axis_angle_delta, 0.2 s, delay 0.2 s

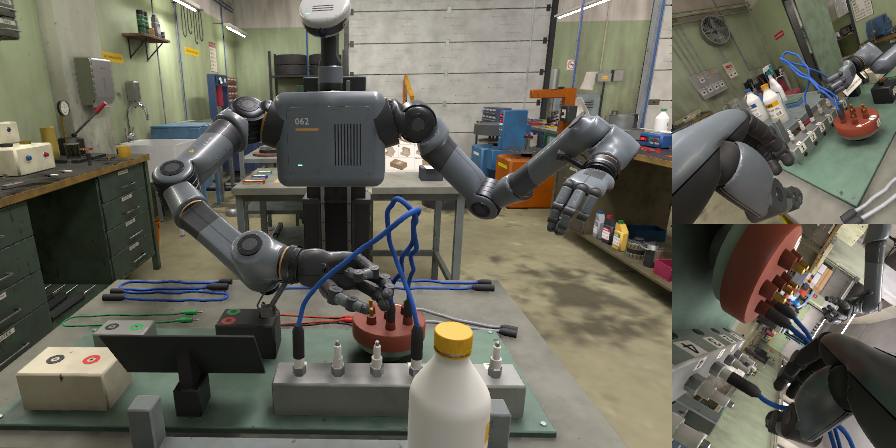R 659 110 167, 78 62 -13, -62 78 0, 23, tips 17 27 124, 25 66 124, 6 68 125, -13 40 66. L 422 469 222, 17 -39 -90, -82 45 -35, 24, tips 17 -27 124, 25 -67 124, 6 -67 124, -13 -40 67. Base. Camera 1281 107 473, -96 -8 -28, -8 100 -1

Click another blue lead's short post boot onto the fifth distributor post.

right position: 0.0 0.1 0.0; rotation: 0.28 -0.29 0.92 0.2; gripper: 2.2; thumb: 0.0 0.0 0.0; index: 0.0 0.0 0.0; middle: 0.0 -0.1 0.0; ring: 0.0 0.0 0.0
left position: 0.0 0.1 -0.1; thumb: 0.0 0.0 0.0; index: 0.0 0.0 0.0; middle: 0.0 0.0 0.0; ring: 0.0 0.0 0.0
base: 0.0 0.0 0.0
